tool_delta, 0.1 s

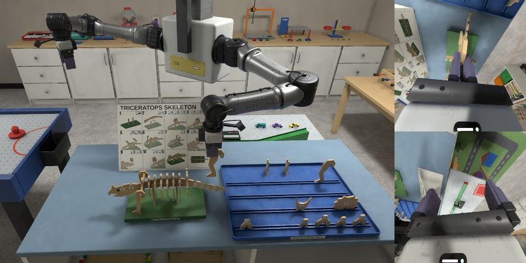R -580 393 1197, 0 100 0, -53 0 85, 94. L 54 573 769, 1 100 1, 5 1 -100, 6. Base. Camera 813, 0 53 84, 100 0 0

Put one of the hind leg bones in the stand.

R500500500 L454497476500500500494 B500500500
